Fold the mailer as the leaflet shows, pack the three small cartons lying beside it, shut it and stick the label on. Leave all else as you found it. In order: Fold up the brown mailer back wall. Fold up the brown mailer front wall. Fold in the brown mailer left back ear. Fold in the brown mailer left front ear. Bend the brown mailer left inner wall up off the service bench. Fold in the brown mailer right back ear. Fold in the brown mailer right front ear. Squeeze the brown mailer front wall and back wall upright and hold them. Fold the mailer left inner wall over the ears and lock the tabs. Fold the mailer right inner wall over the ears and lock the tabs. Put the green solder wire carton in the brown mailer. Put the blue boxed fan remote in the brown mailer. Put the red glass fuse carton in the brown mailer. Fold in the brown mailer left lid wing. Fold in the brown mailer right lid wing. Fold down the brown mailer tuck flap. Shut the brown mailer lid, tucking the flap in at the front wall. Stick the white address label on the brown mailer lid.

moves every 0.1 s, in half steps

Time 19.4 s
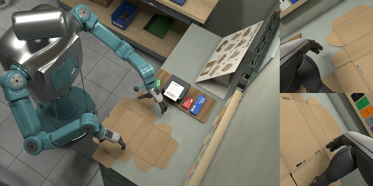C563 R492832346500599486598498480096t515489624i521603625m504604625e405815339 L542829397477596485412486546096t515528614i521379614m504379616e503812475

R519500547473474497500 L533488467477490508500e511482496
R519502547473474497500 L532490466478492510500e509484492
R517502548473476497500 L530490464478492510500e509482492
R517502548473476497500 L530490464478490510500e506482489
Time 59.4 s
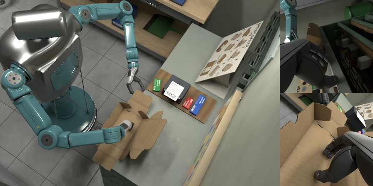C563 R507838362503600496562501578046t515517624i521577625m504577625e423803342 L527839425563548439563514576039t516480624i521426626m505425626e499801540

L500438480488508514500
L495446474491508516500
L492450467493510518500
L493452461495510517500m500499500
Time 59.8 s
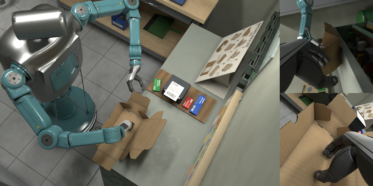C563 R507838362503600496562501578046t515517624i521577625m504577625e423803342 L526827419554550432565527571039t515480624i521426626m504427625e508784535

L496458454497510515500
L499464449498510513500
L506470444502510512500
L513476441504510509500
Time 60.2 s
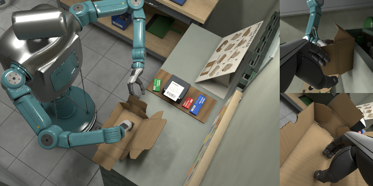C563 R507838362503600496562501578046t515517624i521577625m504577625e423803342 L525820408544554428567533566039t515480624i521426626m504426625e515771524

L517480440504508509500m500499501
L519484439504506509500
L512480443503504507500
L501472451503500506500m500499500
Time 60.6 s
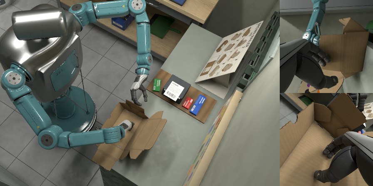C563 R507838362503600496562501578046t515517624i521577625m504577625e423803342 L528816396537558428568536564039t515480624i521426626m504426626e518762509

L496454468
L496430489
L496434501
L501464504m500501500
